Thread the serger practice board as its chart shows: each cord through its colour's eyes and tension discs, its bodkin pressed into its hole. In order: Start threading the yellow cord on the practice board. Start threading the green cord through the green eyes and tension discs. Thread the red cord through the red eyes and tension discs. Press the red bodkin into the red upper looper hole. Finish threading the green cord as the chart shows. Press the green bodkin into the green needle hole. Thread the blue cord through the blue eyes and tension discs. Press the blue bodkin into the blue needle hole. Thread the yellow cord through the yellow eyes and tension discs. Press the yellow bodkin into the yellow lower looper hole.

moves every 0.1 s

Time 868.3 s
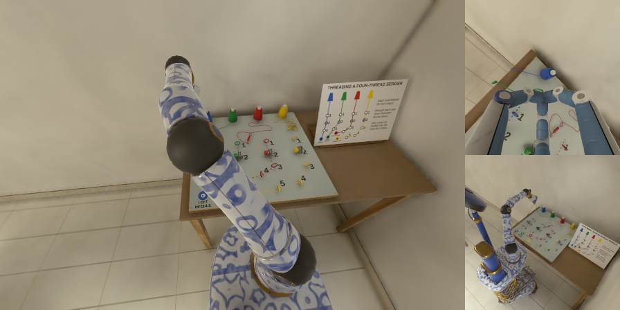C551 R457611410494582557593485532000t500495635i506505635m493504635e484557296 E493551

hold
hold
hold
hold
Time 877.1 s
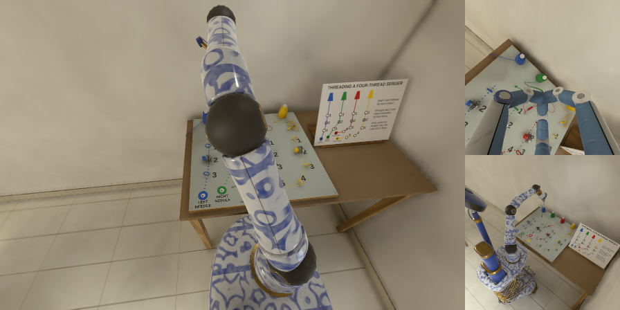C551 R489585413493582557594485532000t500495635i506505635m493504635e501547298 E493551

hold
hold
hold
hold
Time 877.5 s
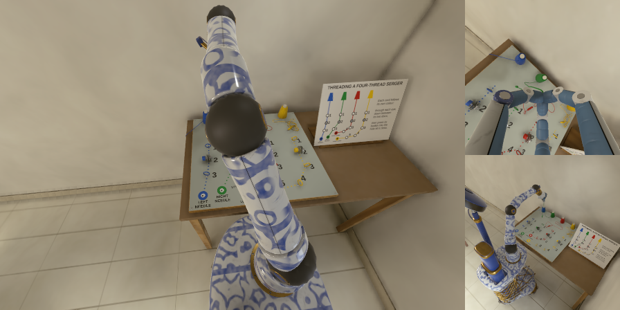C551 R489585413493582557594485532000t500495635i506505635m493504635e501547298 E493551

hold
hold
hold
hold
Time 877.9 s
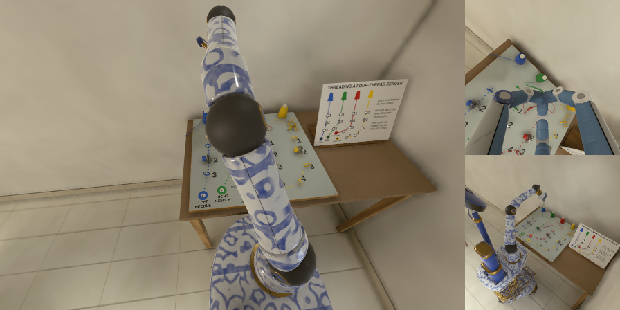C551 R489585413493582557594485532000t500495635i506505635m493504635e501547298 E493551

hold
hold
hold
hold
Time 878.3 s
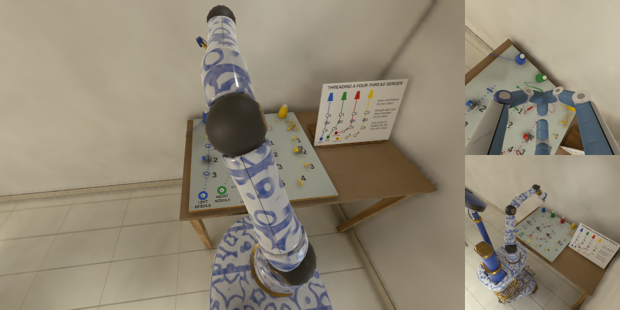C551 R489585413493582557594485532000t500495635i506505635m493504635e501547298 E493551

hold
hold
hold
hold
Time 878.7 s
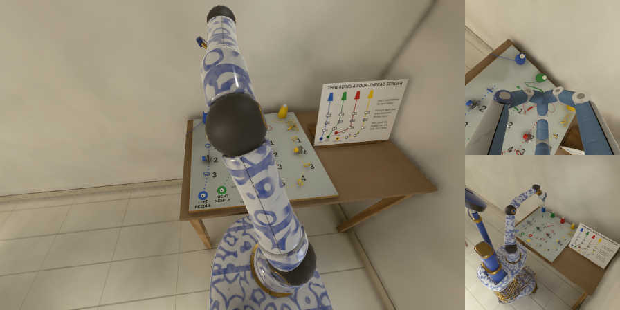C551 R489585413493582557594485532000t500495635i506505635m493504635e501547298 E493551

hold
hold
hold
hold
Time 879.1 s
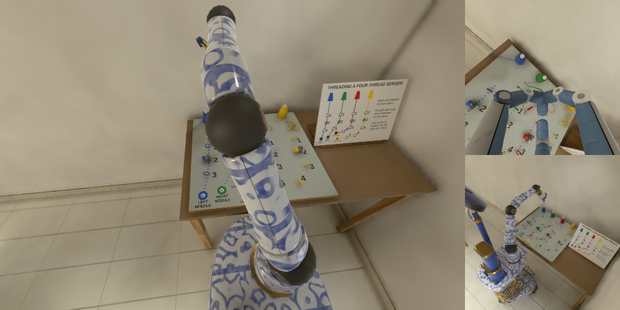C551 R489585413493582557594485532000t500495635i506505635m493504635e501547298 E493551

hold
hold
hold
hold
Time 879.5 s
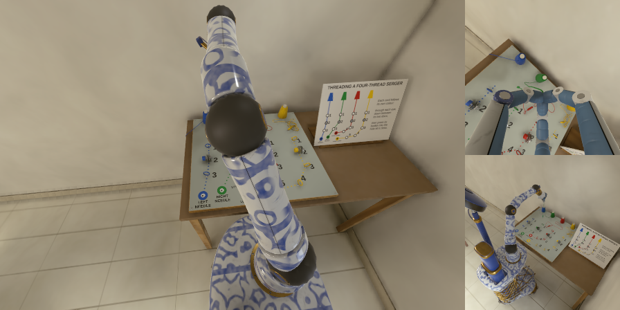C551 R489585413493582557594485532000t500495635i506505635m493504635e501547298 E493551

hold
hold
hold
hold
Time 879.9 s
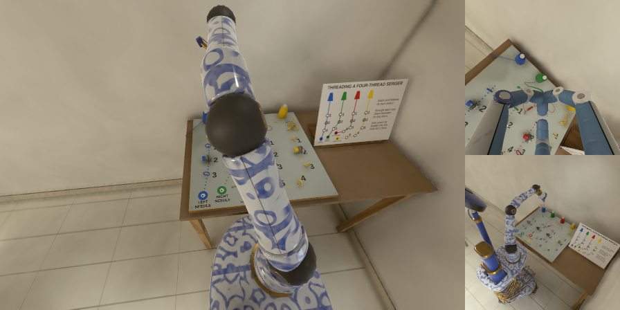C551 R489585413493582557594485532000t500495635i506505635m493504635e501547298 E493551

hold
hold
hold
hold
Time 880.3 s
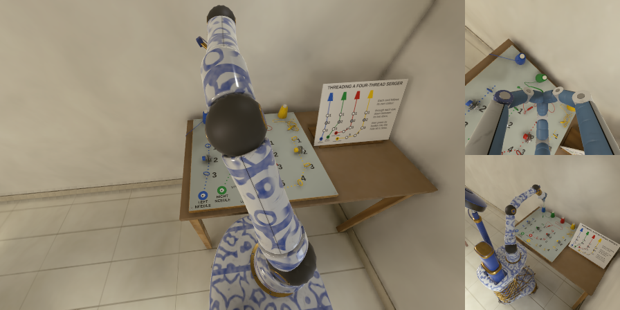C551 R489585413493582557594485532000t500495635i506505635m493504635e501547298 E493551

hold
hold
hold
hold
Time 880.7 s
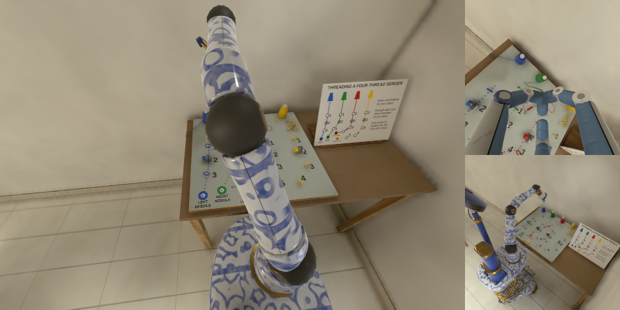C551 R489585413493582557594485532000t500495635i506505635m493504635e501547298 E493551

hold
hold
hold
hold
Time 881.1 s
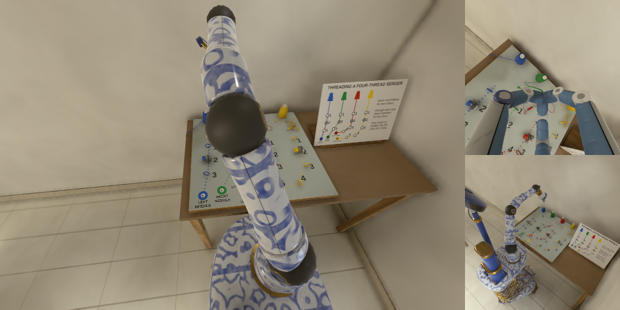C551 R489585413493582557594485532000t500495635i506505635m493504635e501547298 E493551

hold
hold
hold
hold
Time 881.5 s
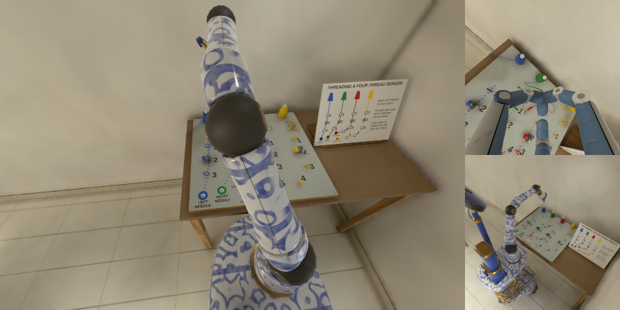C551 R489585413493582557594485532000t500495635i506505635m493504635e501547298 E493551

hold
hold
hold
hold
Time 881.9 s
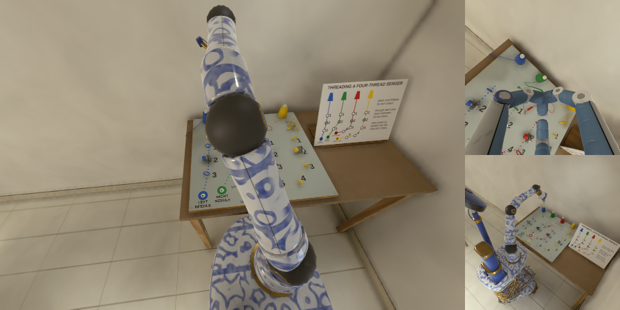C551 R489585413493582557594485532000t500495635i506505635m493504635e501547298 E493551

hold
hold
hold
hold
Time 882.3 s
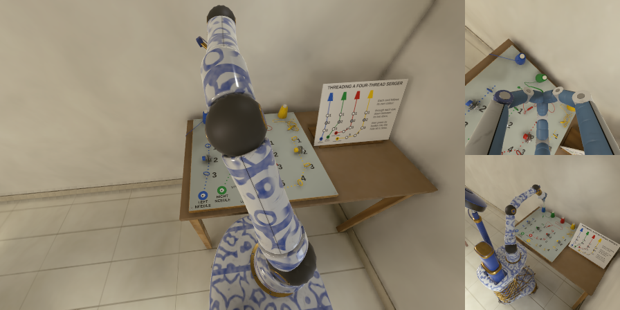C551 R489585413493582557594485532000t500495635i506505635m493504635e501547298 E493551

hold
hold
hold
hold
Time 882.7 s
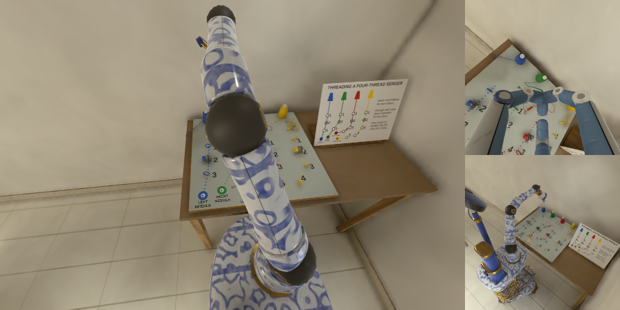C551 R489585413493582557594485532000t500495635i506505635m493504635e501547298 E493551

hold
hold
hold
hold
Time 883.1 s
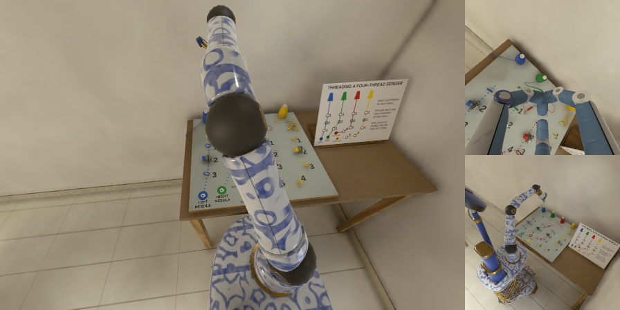C551 R489585413493582557594485532000t500495635i506505635m493504635e501547298 E493551

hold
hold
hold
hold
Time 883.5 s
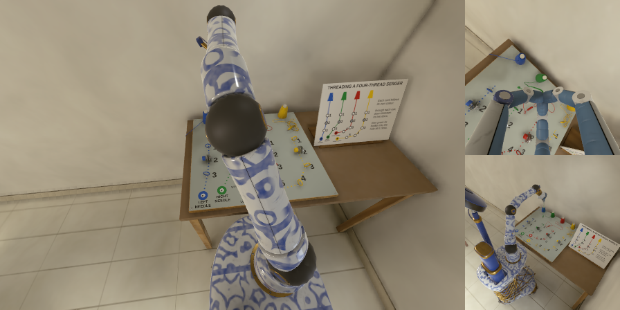C551 R489585413493582557594485532000t500495635i506505635m493504635e501547298 E493551

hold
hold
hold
R500501500
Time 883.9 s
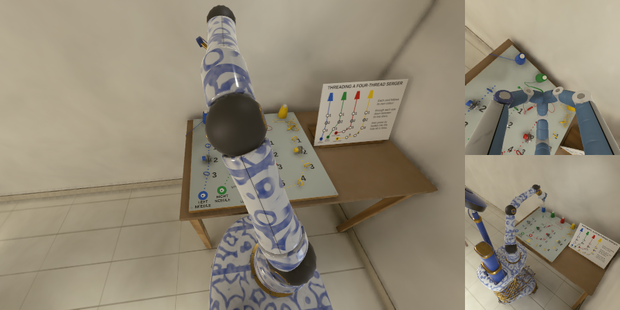C551 R489585413493582557594485532000t500495635i506505635m493504635e501547298 E493551

R500503500
R500504500
R500504500
R499505500
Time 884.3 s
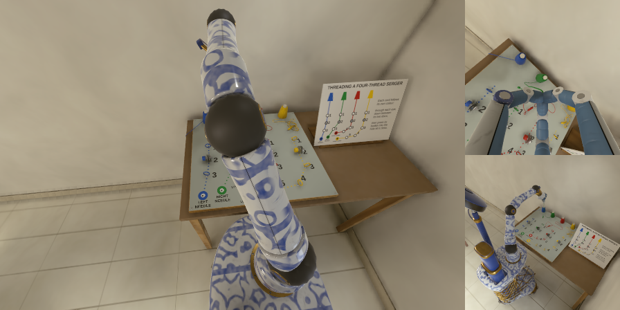C551 R489587413493582557593485532000t500495635i506505635m493504635e501547298 E493551

R498506499
R497505499
R496504499
R494503499
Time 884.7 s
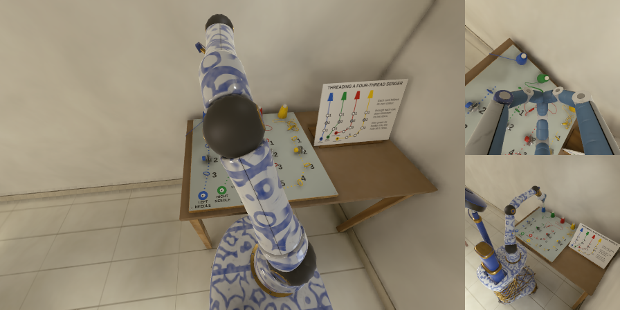C551 R488589413493582557594485532000t500495635i506505635m493504635e500547297 E493551

R493502499
R493502499
R494502499
R494502499
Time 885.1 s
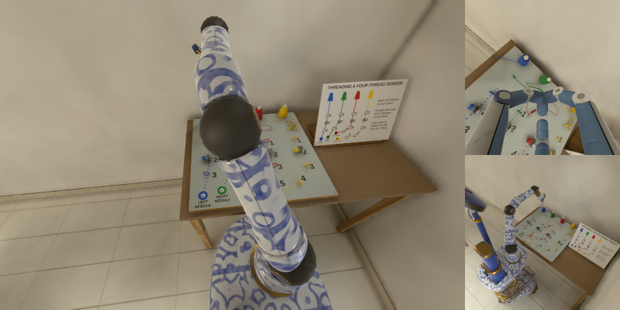C551 R485590413494582557594485532000t500495635i506505635m493504635e499547297 E493551

R493502499
R493501499
R493501499
R493501499
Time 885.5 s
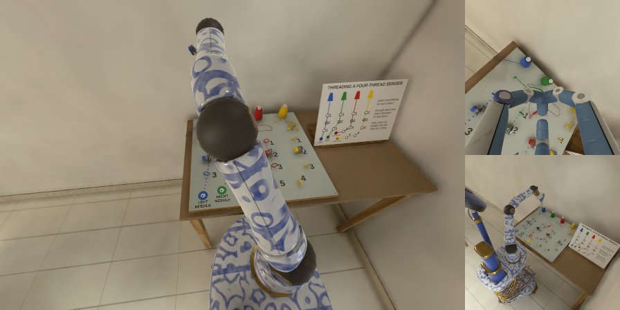C551 R482591412494582557594485532000t500495635i506505635m493504635e497548297 E493551

R493501500
R493501499
R493501499
R493501499
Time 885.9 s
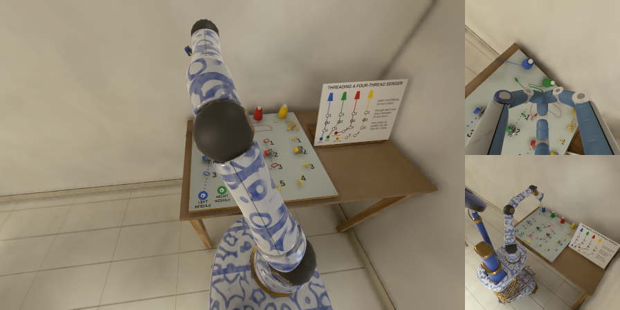C551 R479591412494582557593485532000t500495635i506505635m493504635e496549297 E493551

R493502499
R493502499
R493502499
R493502499
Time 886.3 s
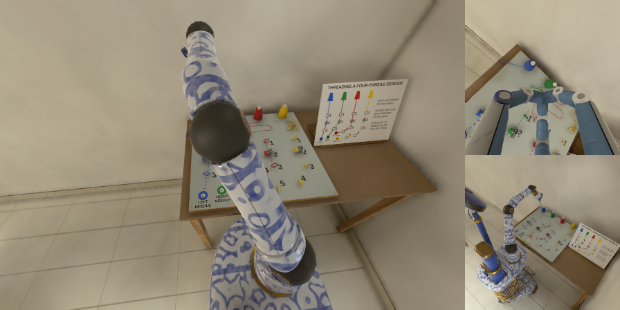C551 R475592412494582557593485532000t500495635i506505635m493504635e495550297 E493551

R494502499
R494502499
R494502499
R493502499
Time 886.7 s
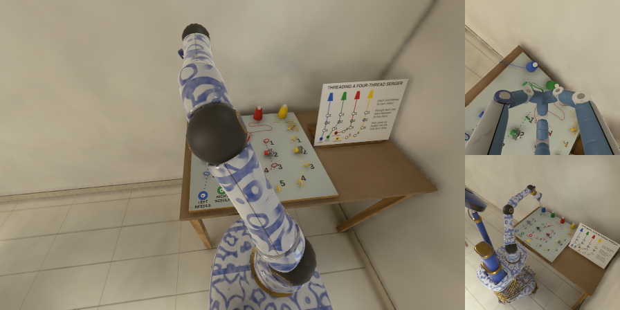C551 R473594411494582557594485532000t500495635i506505635m493504635e493550297 E493551

R493503499
R494503499
R494504499
R494504500
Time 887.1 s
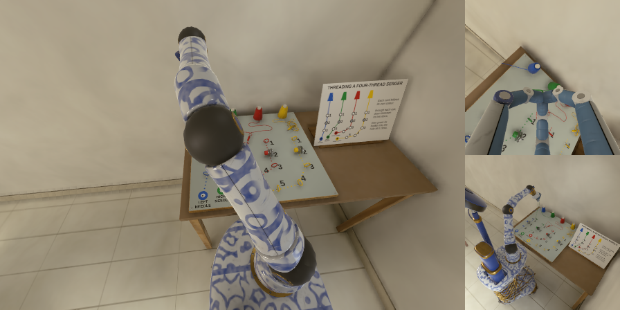C551 R470595411494582557594485532000t500495635i506505635m493504635e492551296 E493551

R494504500
R494504499
R495504499
R495504499
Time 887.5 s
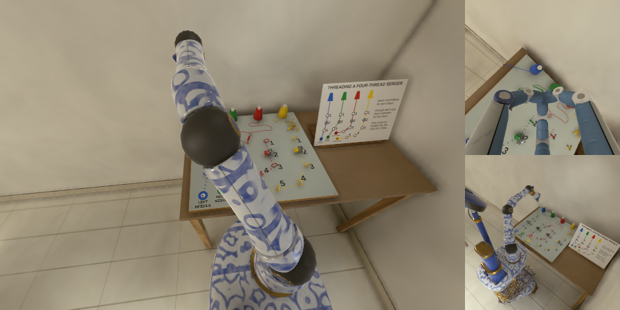C551 R467597411494582557593485532000t500495635i506505635m493504635e491552296 E493551

R495504499
R495505499
R495505499
R495505499
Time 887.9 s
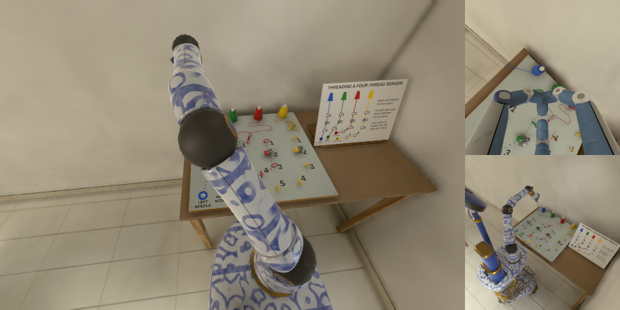C551 R465599411494582557594485532000t500495635i506505635m493504635e489553296 E493551

R495506500
R496506500
R496505499
R496505499
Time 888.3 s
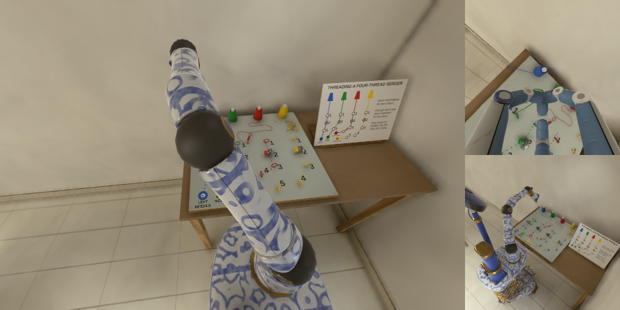C551 R463602410494582557593485532000t500495635i506505635m493504635e488553296 E493551

R497506500
R498505500
R498504499
hold
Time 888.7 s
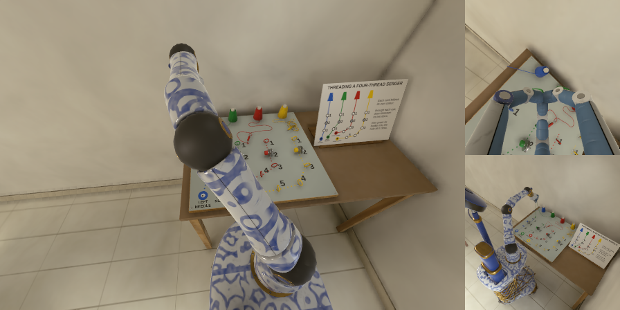C551 R462604410494582557593485532000t500495635i506505635m493504635e487554296 E493551

hold
hold
hold
hold
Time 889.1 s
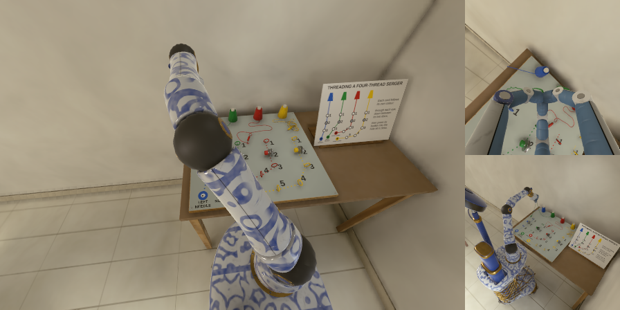C551 R462604410494582557593485532000t500495635i506505635m493504635e487554296 E493551

hold
hold
hold
hold
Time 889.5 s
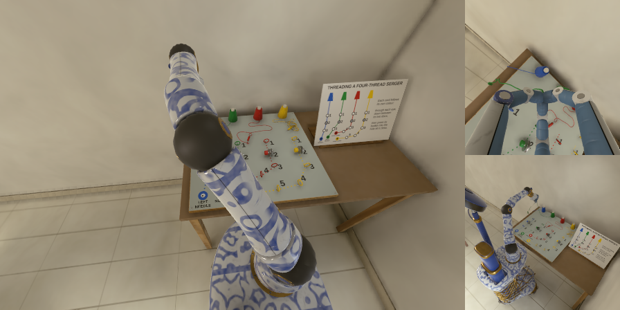C551 R462604410494582557593485532000t500495635i506505635m493504635e487554296 E493551

hold
hold
hold
R496488498
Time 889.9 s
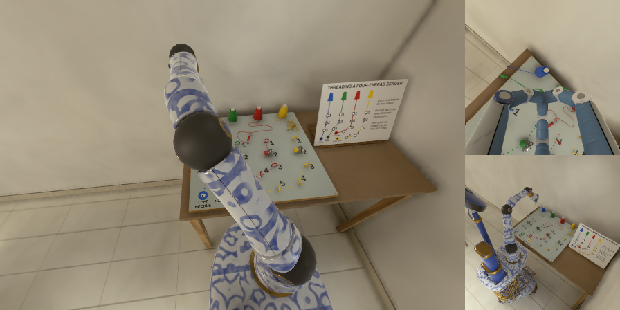C551 R462603410494582557593485532000t500495635i506505635m493504635e487554296 E493551

R492475496
R492468495
R495466496
R500464497
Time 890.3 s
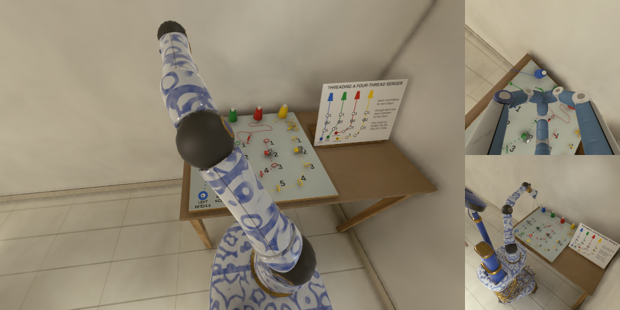C551 R459589408494582557594485532000t500495635i506505635m493504635e488554297 E493551

R504465498
R509467499
R514470499
R521478500
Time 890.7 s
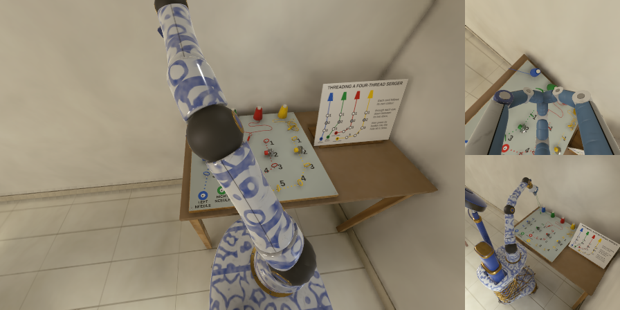C551 R464575408493582557594485532000t500495635i506505635m493504635e492553300 E493551

R525487501e508494499
R524493502
R521495501
R520497501
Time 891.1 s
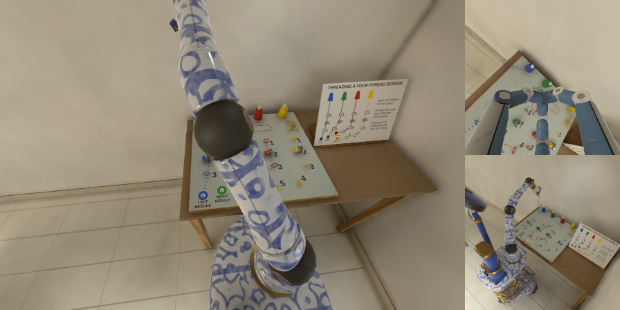C551 R474572408493582557594485532000t500495635i506505635m493504635e496550299 E493551

R516498501
R512500501
R509500501
hold
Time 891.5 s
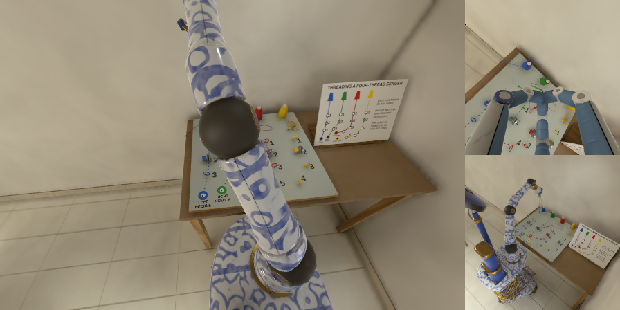C551 R479572408493582557594485532000t500495635i506505635m493504635e498548298 E493551

R502499500
hold
hold
hold
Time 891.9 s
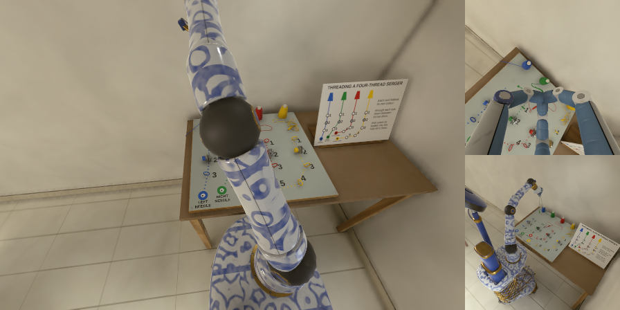C551 R479572408494582557594485532000t500495635i506505635m493504635e498548298 E493551

hold
R500500500
hold
hold
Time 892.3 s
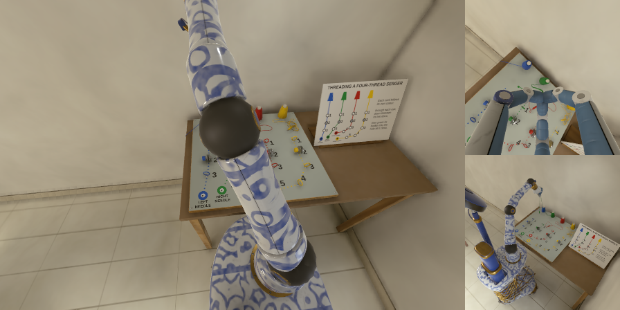C551 R479572408494582557594485532000t500495635i506505635m493504635e498548298 E493551

hold
hold
hold
hold
